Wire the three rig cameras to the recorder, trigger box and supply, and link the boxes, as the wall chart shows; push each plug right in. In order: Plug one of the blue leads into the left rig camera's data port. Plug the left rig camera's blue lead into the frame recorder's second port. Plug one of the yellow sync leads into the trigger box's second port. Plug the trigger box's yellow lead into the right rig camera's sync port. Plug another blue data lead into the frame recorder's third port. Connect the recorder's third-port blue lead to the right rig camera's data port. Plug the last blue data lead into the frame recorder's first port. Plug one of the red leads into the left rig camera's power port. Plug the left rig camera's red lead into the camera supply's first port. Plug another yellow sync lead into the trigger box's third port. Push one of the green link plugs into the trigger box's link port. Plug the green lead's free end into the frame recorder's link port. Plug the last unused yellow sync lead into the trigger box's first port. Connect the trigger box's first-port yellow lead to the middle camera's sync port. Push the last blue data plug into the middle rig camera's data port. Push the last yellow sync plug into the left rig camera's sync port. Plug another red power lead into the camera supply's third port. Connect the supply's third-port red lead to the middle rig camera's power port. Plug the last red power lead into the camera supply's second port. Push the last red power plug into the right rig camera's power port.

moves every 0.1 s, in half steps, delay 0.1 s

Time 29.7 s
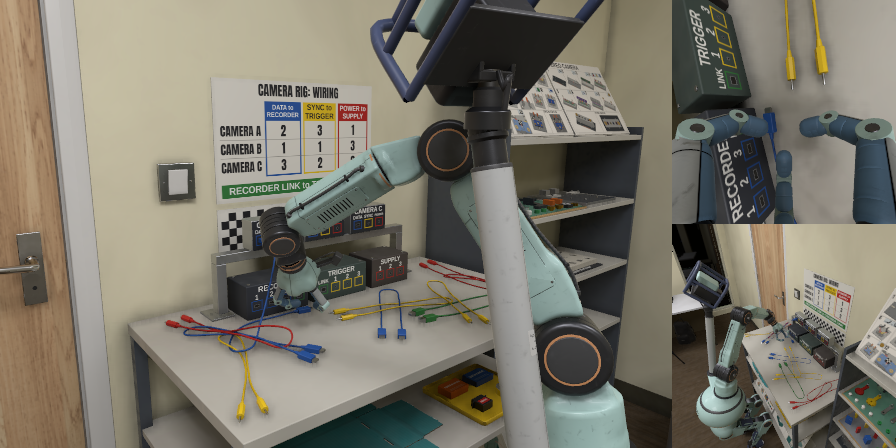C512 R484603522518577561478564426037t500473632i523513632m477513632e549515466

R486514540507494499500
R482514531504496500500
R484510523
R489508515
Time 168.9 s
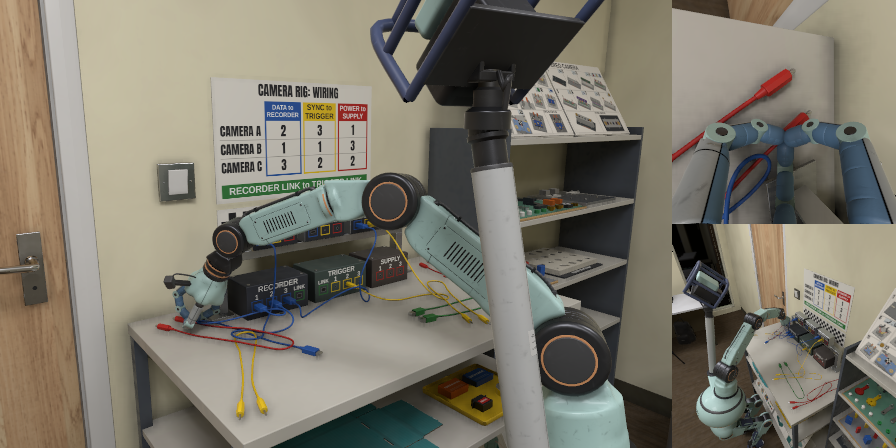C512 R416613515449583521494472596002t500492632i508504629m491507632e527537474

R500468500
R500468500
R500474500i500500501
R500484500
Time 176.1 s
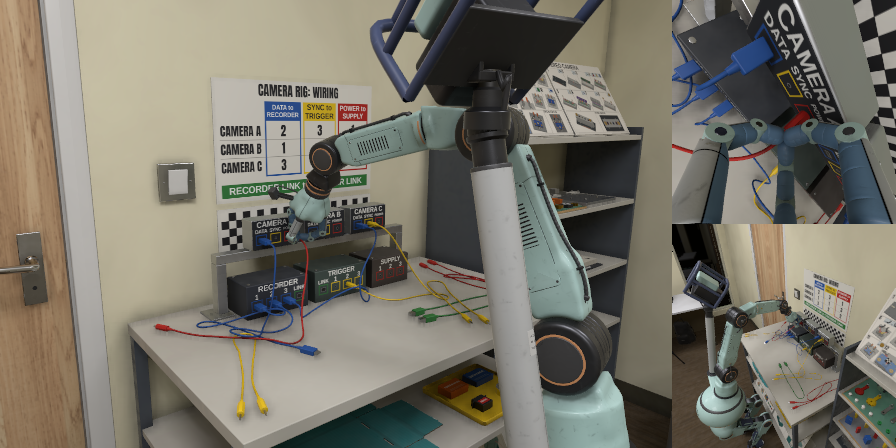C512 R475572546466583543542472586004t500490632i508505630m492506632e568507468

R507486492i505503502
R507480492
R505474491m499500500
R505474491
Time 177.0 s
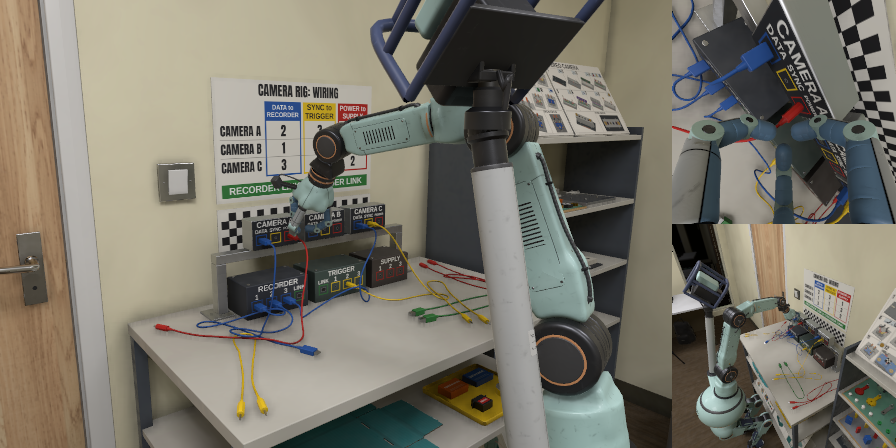C512 R477565543465583543542472586018t500483633i515508633m485508633e571505465

R508496491
R512496479
R502502464500496500500
R483512453500490500500
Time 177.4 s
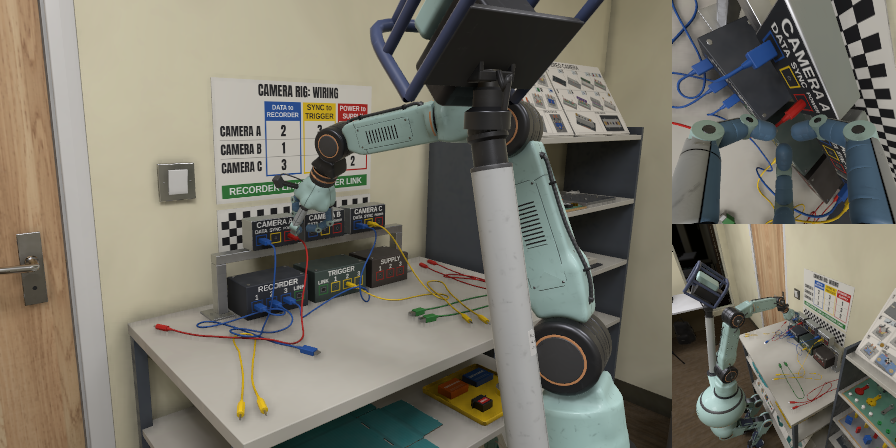C512 R479565541465583544542472586018t500482633i515508633m485508633e573504464

R448528445498484499500
R419542445498480499500
R404550446500476500500
R402550446500476500500
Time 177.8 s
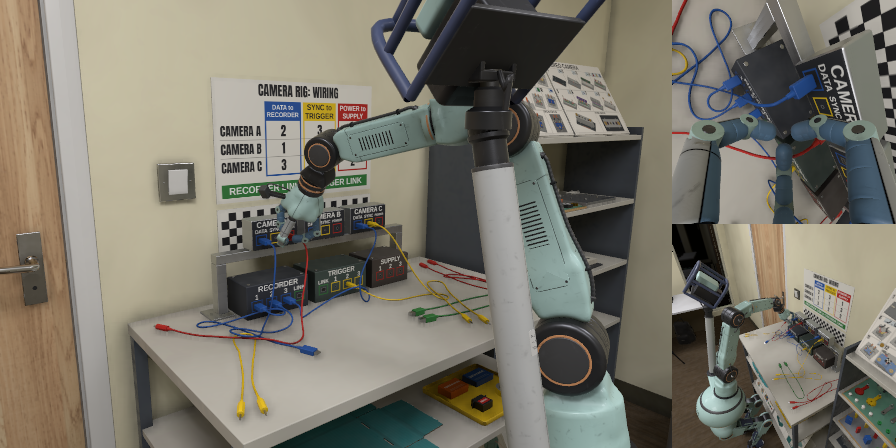C512 R468570529461583539532472591018t500483633i515508633m485508633e569505464

R403550445500476500500
R400550445499476502500
R402550446499476502500
R402550446501476503500
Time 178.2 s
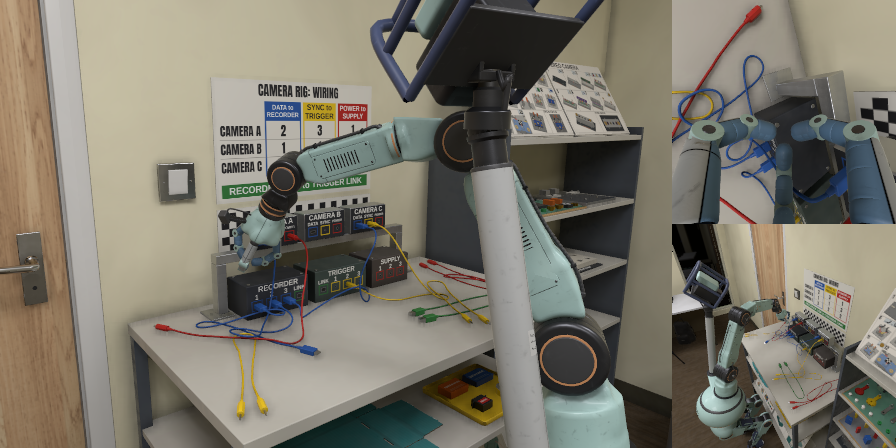C512 R450580519456584533518472594018t500483633i515508633m485508633e555512467

R403550447501476503500
R406550447501476503500
R426548460501482503500
R450544474499488502500
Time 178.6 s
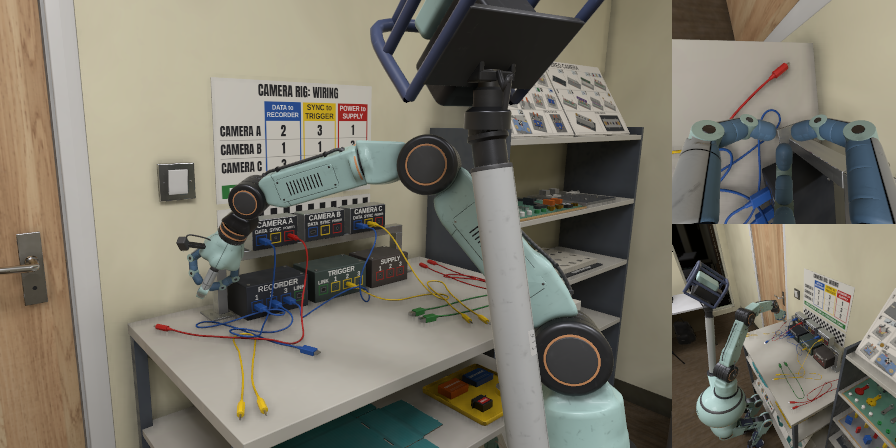C512 R426592505450583524499472596018t500483633i515508633m485508633e540522467

R475534488
R493522496
R500510500
hold
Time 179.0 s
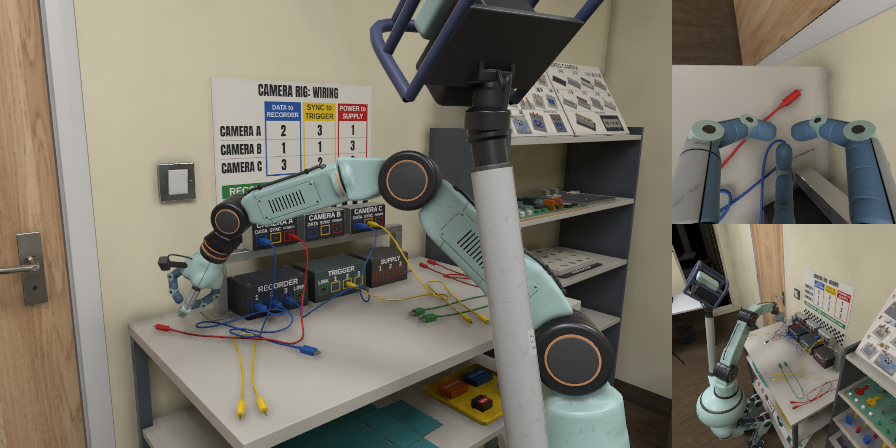C512 R419600502449583521494472596018t500483633i515508633m485508633e534527468

hold
hold
R492506502
R482514504
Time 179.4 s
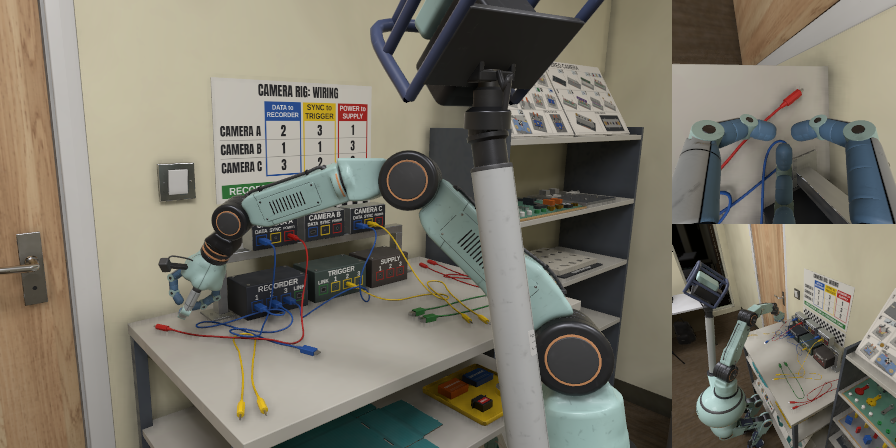C512 R419600502449583521494472596018t500483633i515508633m485508633e534527468

R471526507
R463534509501502503500
R463536509
R471534507500502500500
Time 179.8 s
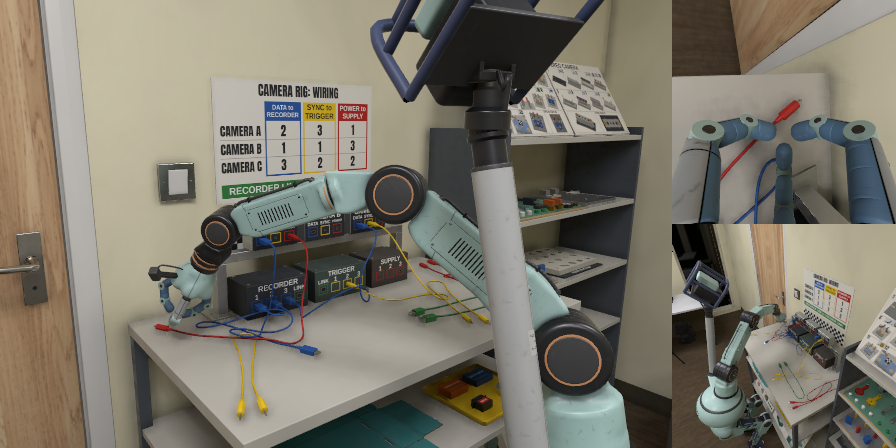C512 R412607503448583522495472596018t500483633i515508633m485508633e528533468

R482530504
R490524501
R495514502
R499510502
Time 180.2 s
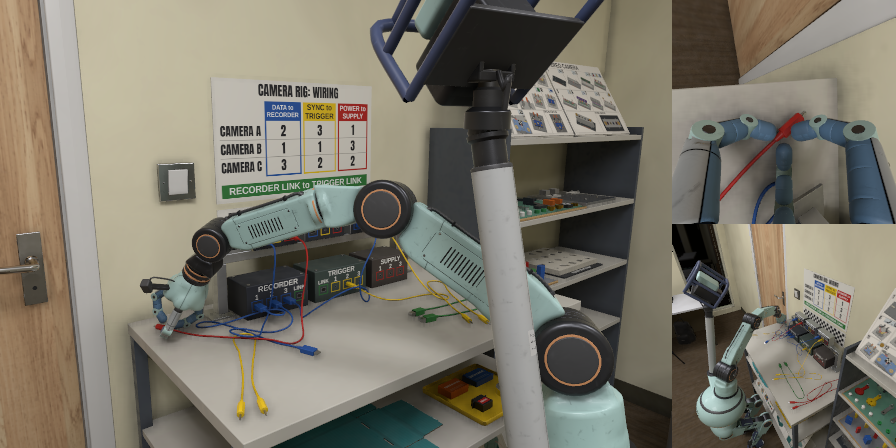C512 R408612504449583522495472596018t500483633i515508633m485508633e523540469

hold
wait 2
Rt500505500i496497500m504497500
hold
R500502500t500505500i496497500m504497500
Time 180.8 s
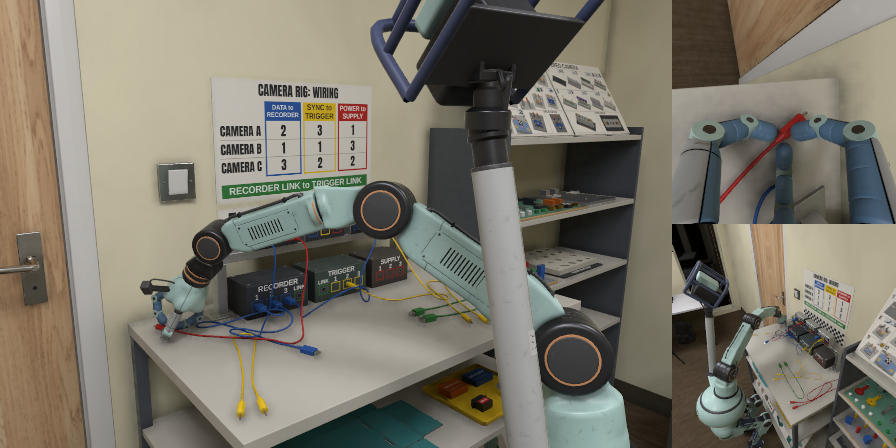C512 R408613504449583522496472596016t500484632i514508633m486508633e523540469

Rt500504500i500500499m505497500
Rt500504500i500500499m505498499
Rt500499500i499500499m501500499
Rt500501498i495498498m502498497
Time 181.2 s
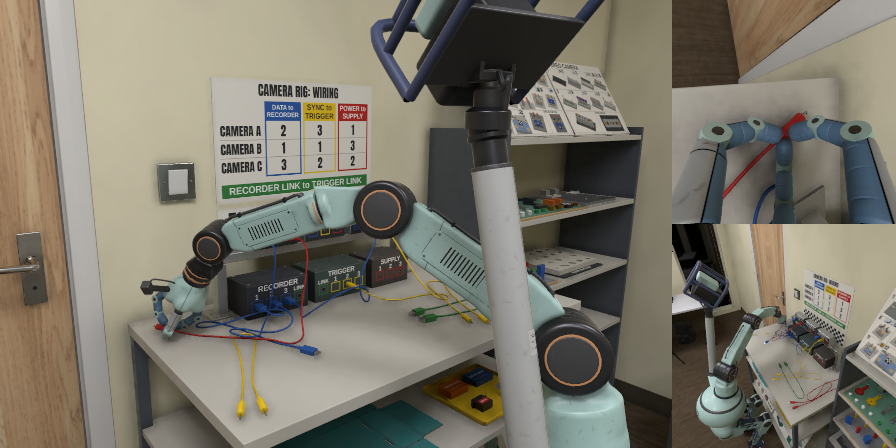C512 R408613504448583522496472596008t500489633i513507632m491506633e523540469

Rt500502497i494497497m504496496
Rt500503498
R500504500m505497496
R500506500t500504498m506496496
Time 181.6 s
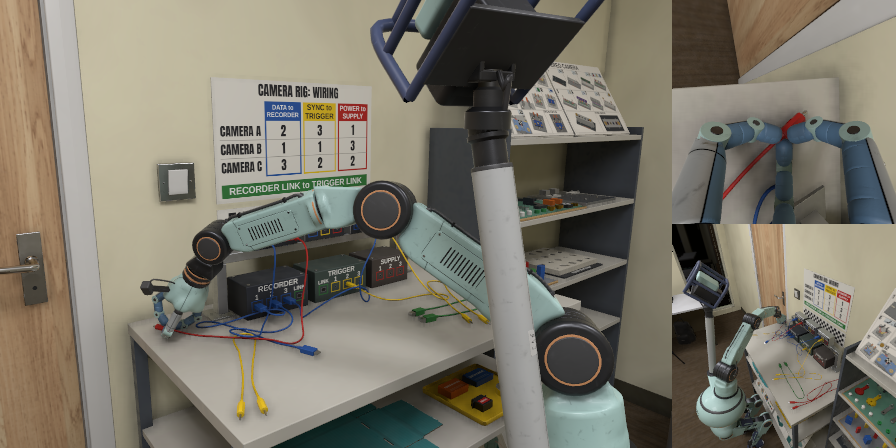C512 R408613504448583522496472596007t500489632i511506631m491505633e523540469

R500508500t500504497m506496495
Ri497498500
Rt500504497m506495495
hold
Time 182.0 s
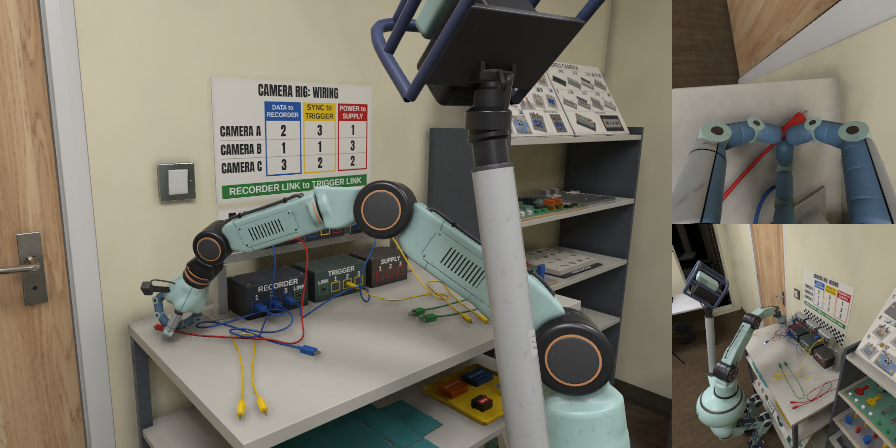C512 R408613504448583522496472596005t500489632i510505630m492506632e523540469

Ri495498499m506496496
R500506500
R500502500
R500496500
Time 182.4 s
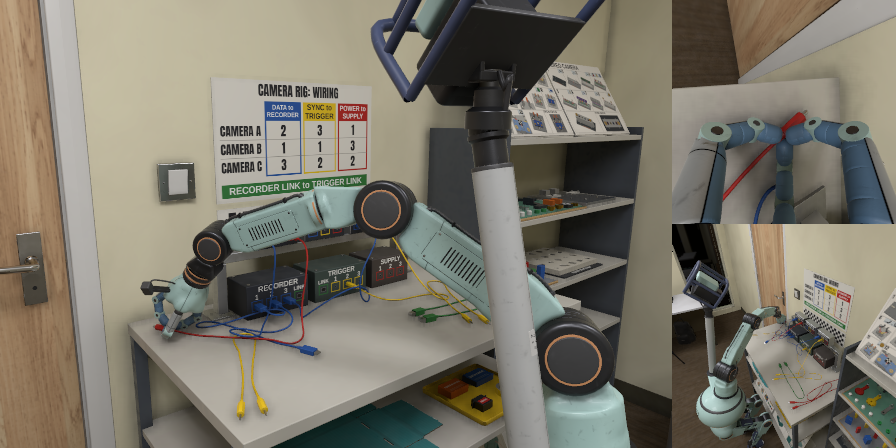C512 R408613504448583522496472596005t500489632i510505630m492506633e523540469

R500488500
R500476500
R500466500t500504498
R500468500t500503499i500500501m504496497
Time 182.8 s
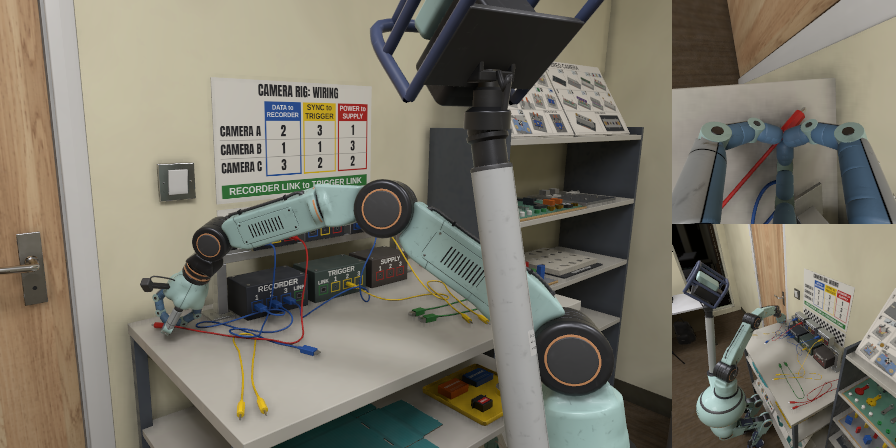C512 R408611504448583522496472596002t500490632i507504629m492506633e524539469

R498474499
R500484500t500503498
Rt500504498i499499500m505496496
hold
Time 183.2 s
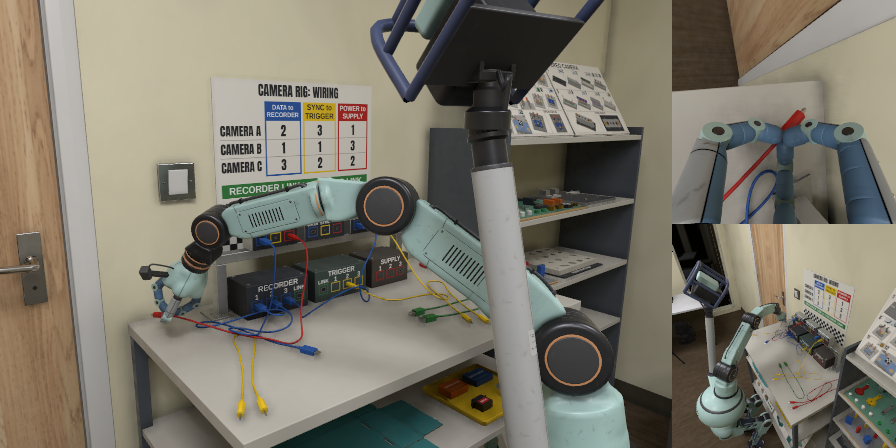C512 R408605504448583522495472596002t500490632i507504630m492506633e524538469

hold
R507494492
R517486482500502500500
R532474468500504500500
